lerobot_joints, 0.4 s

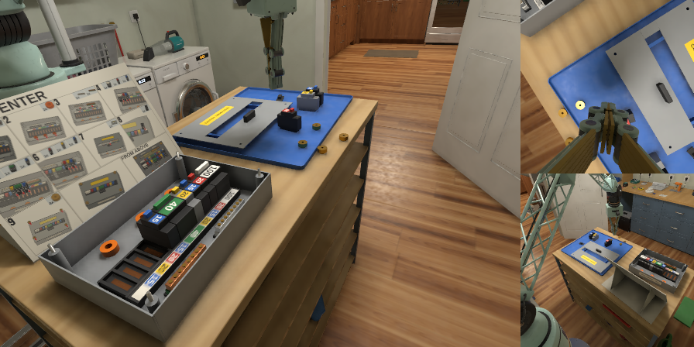R joints -15 47 81 0 52 -39, 905 232 1065, 0 1 -100, -80 59 0, 0. Torso joints 220. Base. Camera 1305 -487 1312, -46 69 -55, 86 51 -9
{"j1.pos": -14.8, "j2.pos": 47.0, "j3.pos": 81.2, "j4.pos": 0.3, "j5.pos": 51.6, "j6.pos": -38.9, "grip.pos": 0, "t1.pos": 220.3, "forward.pos": 0.0, "left.pos": 0.0, "turn_left.pos": 0.0}

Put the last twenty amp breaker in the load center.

{"j1.pos": -15.3, "j2.pos": 47.5, "j3.pos": 81.0, "j4.pos": 0.2, "j5.pos": 51.3, "j6.pos": -40.9, "grip.pos": 23, "t1.pos": 220.3, "forward.pos": 0.0, "left.pos": 0.0, "turn_left.pos": 0.0}
